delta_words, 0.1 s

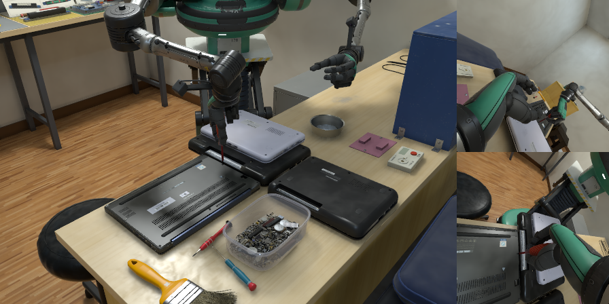R -27 489 887, 10 99 -8, -23 10 97, 9, tips 15 33 124, 23 58 126, 6 56 125, -10 43 56, -22 42 51. L 239 377 1042, -89 2 -46, -46 3 89, 42, tips 15 -18 124, 23 -75 126, 6 -75 125, -10 -40 66, -21 -39 60. Base. Camera 584, -1 51 86, 100 2 0

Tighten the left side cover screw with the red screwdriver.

R left 1 near 1 tipaway 0 close 9t502516495i498489496m500497499r500500500l500500500 L right 0 open 1t500500500i500500500m500500500r500500500l500500500 B500500500
